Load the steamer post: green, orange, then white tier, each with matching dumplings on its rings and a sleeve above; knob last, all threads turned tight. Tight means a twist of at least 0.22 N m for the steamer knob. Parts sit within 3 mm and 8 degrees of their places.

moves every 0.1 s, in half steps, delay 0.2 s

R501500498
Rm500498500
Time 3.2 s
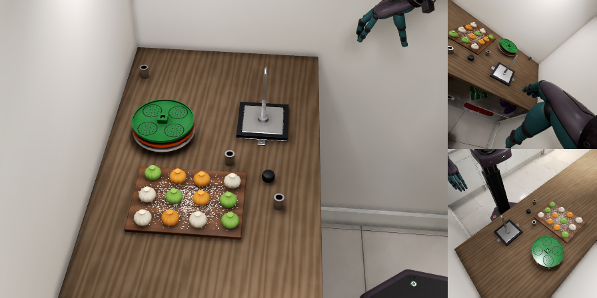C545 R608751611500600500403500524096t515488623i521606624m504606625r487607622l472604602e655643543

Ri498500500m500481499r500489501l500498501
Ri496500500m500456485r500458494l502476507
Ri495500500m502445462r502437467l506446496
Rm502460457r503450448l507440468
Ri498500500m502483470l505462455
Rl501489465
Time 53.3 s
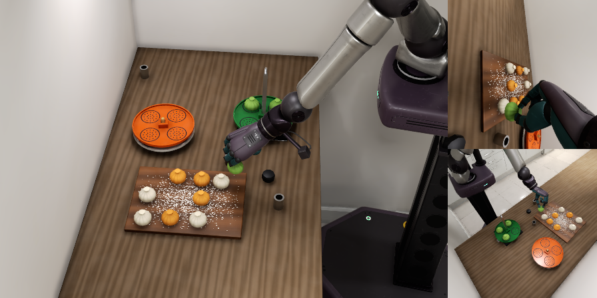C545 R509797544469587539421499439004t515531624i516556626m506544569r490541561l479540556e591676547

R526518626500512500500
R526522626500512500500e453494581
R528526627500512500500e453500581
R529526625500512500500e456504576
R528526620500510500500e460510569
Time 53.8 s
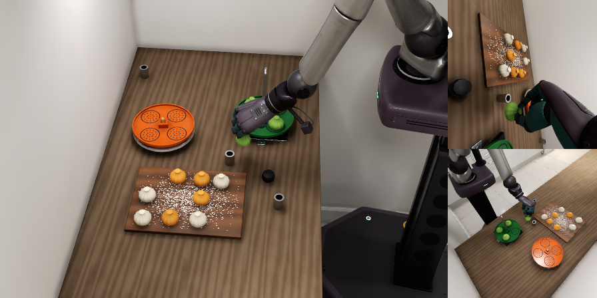C545 R514800572473586542415499447004t515531624i516556626m506544569r490541561l479540556e583671564

R527524610500510500500e463512564
R522520586e470512552
R516516559
R510508530t502505499l500500499
R506504513
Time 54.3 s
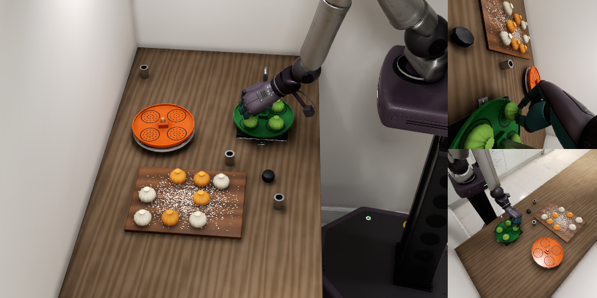C545 R520805596476586544412499453004t515531624i516556626m506544569r490541561l479540556e574673580

hold
hold
hold
R500502500
R497504498
R497508498
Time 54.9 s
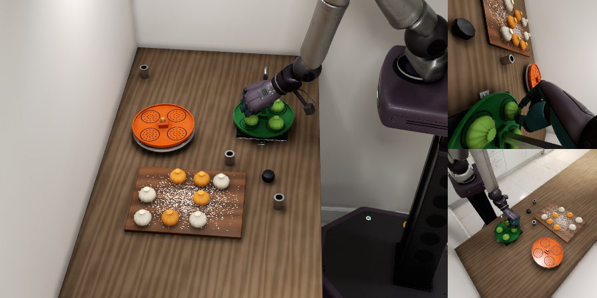C545 R520806598476586544412500453004t516531624i516556626m506544569r490541560l479540555e573674583

R498508499
R500506500
hold
hold
hold
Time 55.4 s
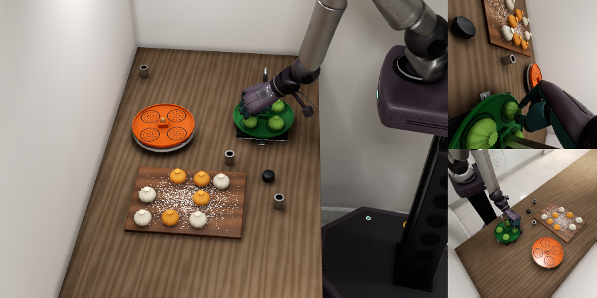C545 R519808598476586544412500453004t516531624i516556626m506544569r490541560l479540555e571676582

Rt500504499i500497499
R502500501t500501500i500499500
Rt500499500i500501500
R502498501t500497500i500503500
R504490500t500495500i499505500
R504482498498502499500t500484500i499520499m500500502r500500502l500500502
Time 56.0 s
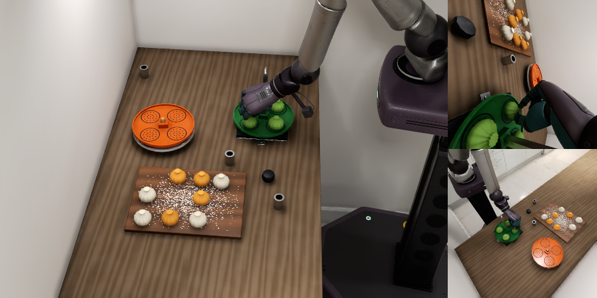C545 R519808597476586544412500453005t515530625i516557626m506544569r490541560l479540555e571676582

R507480485493506496500t500486500i499519499r500498503
R509480470487510494500t500491500m500500502r500498503
R514482450480514490500t500498500m500499504r500499503l500500502
R517480438472520488500
R520478428468524487500
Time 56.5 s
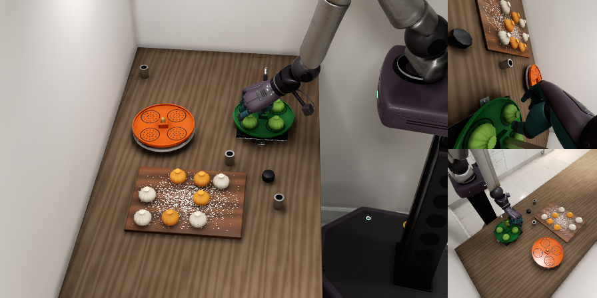C545 R520805594480589541410500456030t515515625i515578625m506544571r490540564l478540557e574673582

R523478425465524488500r500501501l500500501
R525480424465524488500
R527482425467524489500
R525490429467524492500l501499501
R523498432468522495500
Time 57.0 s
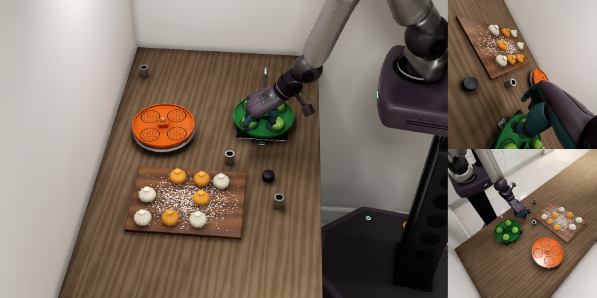C545 R525801577494598520404500473030t515516625i515578625m506543574r490541566l478540559e581667581

R520508433468522495500
R519514430465524495500
R520518425464524497500
R519518423463524499500
R520516421463524499500
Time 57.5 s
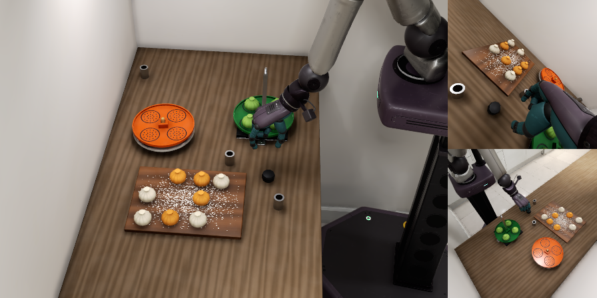C545 R530802559500600495400500491030t515516625i515578625m506543574r490541566l479539560e582667581

R520516421464526501500
R522516422463526503500
R522516422465524504500
R522514426465522504500
R518514432468522506500
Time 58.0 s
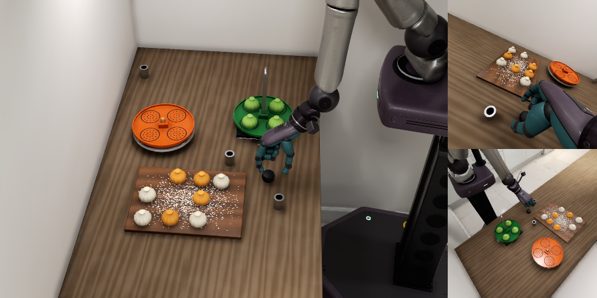C545 R534806540496595468401500511030t515516625i515578625m506543574r490541566l479539560e573674582

R517512445476516504500
R512510461486510503500
R508506479
R504502493497502501500
hold
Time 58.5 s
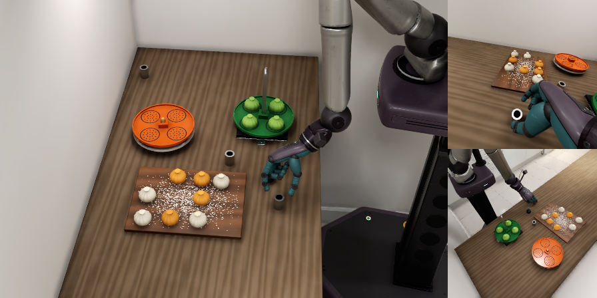C545 R537809527488587452403500524030t515516625i515578625m506543574r490541566l479539560e565683578

hold
hold
R502512501t499505500i500495501
R502526501
R502536501t500505500i500495500
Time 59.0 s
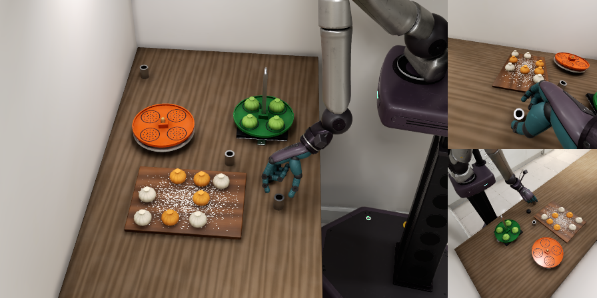C545 R537809526488587452403500524030t515516625i515578625m506543574r490541566l479539560e565684577

R502534501t500505500i500493500
R504524500t500505500i500493500
Rt500505500i500494500
Rt500505500i500493500
Rt500505500i500493500
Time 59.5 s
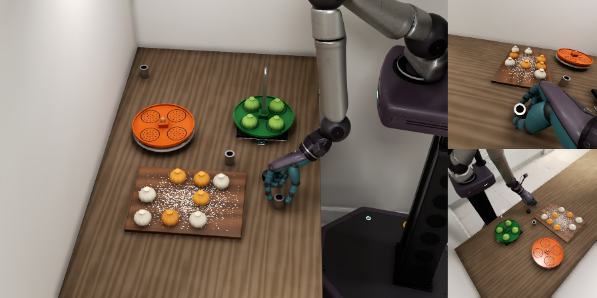C545 R537816526488587452403500524017t515524625i515568626m506543574r490541566l479539560e561691576

Rt500506500i500495500
Rt500505498i501495498
Rt501509497i502491497m500500498r500500498l500500498
R501498503t501512496i502487495m500500497r500500497
R501490505i502488496m500500497l501500497
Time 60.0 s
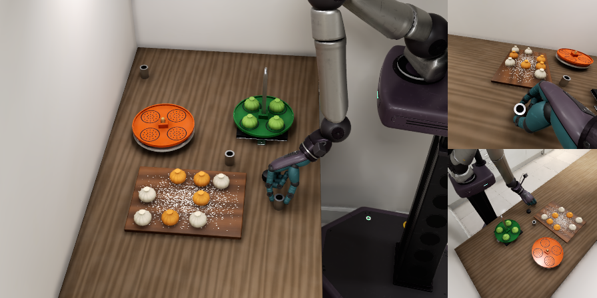C545 R537816526488587452403500524012t515527625i515564626m507543574r490541566l479539560e560691576

R502480513t501513497m500500497r500500497
R501466533m500500497r500500497l501501497
R499454556499502502500m500500497
R496442580500504500500m500500497r499500497l500500498
R495432593500508500500t501512497m500500497l500500498
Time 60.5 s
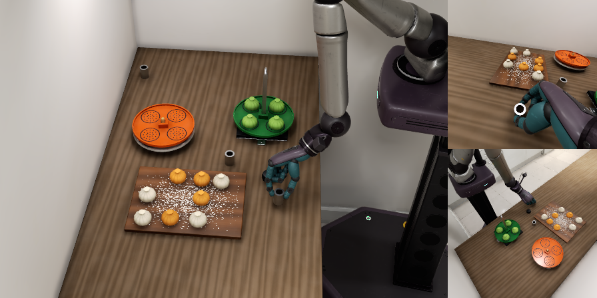C545 R537813529488587452403500524011t515527624i516563625m507543569r491541561l480540555e562688578

R493424599500508500500m500500497r500501497l500500498
R496420598500510500500
R494418597500510500500m500501497r500501498l500501498
R495416596500510500500
R494414595500508500500
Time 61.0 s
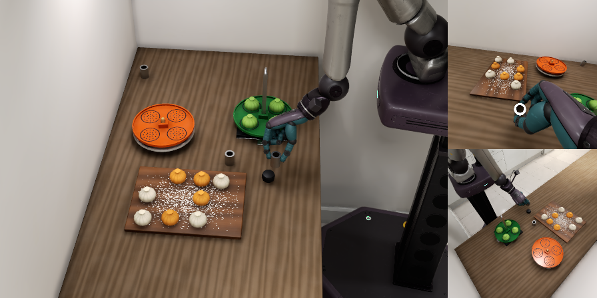C545 R535797550485587452405500530011t515527624i516563625m507544565r490541558l479540552e574672593

R495412593500508500500m500501499r499501499l500501499
R493412592500508500500
R494412590500510500500
R494416590500510500500
R494424590500508500500
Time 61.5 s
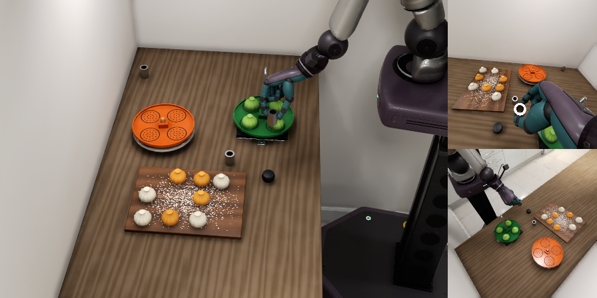C545 R533778570482586453407500537012t515527624i516563625m507545562r490542556l478542551e599656604

R496440584500508500500e580486511
R497458578e555492513
R498470572500506500500e540498522
R497476573500506500500t502513497r500501500e535504542
R497482585500508500500e534510567
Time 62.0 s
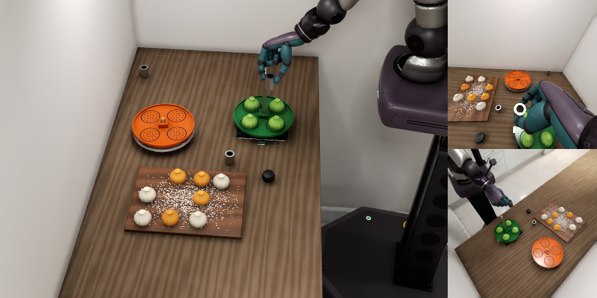C545 R531764589479586454409500542012t515527624i516563625m507545562r490542556l478542551e621651607

R498490592502508501500
R499498579
R500504554
R503506525
hold
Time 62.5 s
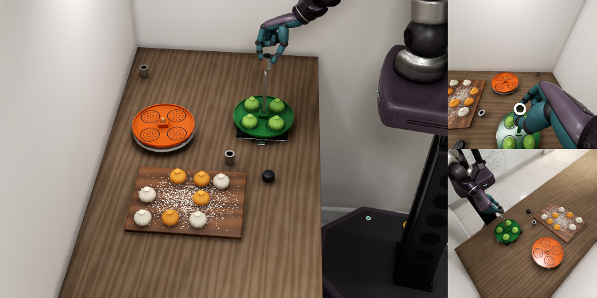C545 R530762606477587456411500546012t516527624i516563625m507545562r490543556l478542551e627653620

R502500501
hold
hold
hold
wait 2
R501498498
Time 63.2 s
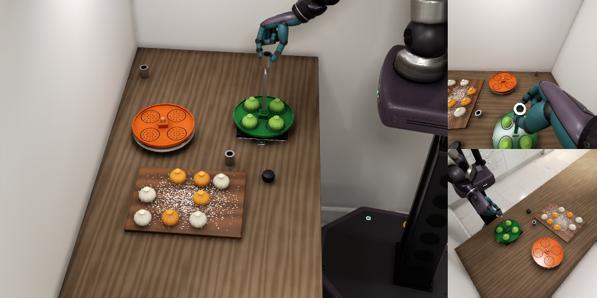C545 R530762608477587456411500546012t516527624i516563625m507545562r490543556l478542551e628654624

hold
hold
R503500499
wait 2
R502504501498500499500
R500510500
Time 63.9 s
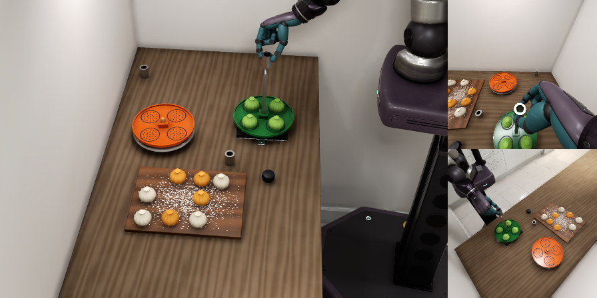C545 R530762608477587456411500546012t516527624i516563625m507545562r490543556l478542551e628654623

R500524500498500499500
R501538498
R501548498
R502552501
R502554501
